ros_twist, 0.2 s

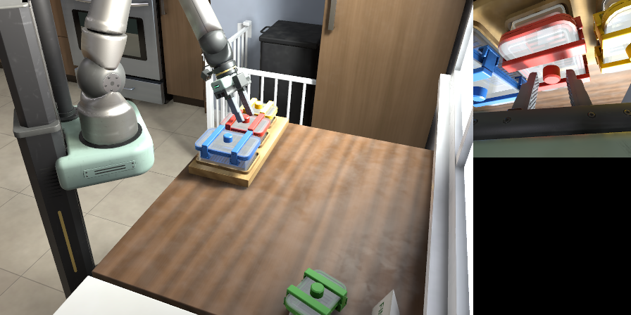R 406 -57 98, 26 -43 -86, 85 52 0, 38. Base. Camera -36 -1087 686, 31 78 -55, 93 -37 1

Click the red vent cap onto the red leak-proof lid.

twist: {linear: {x: -0.002, y: 0.009, z: 0.028}, angular: {x: 0.00, y: 0.00, z: 0.00}}
gripper: {position: 0.038}
cmd_vel: {linear: {x: 0.000, y: 0.000}, angular: {z: 0.00}}
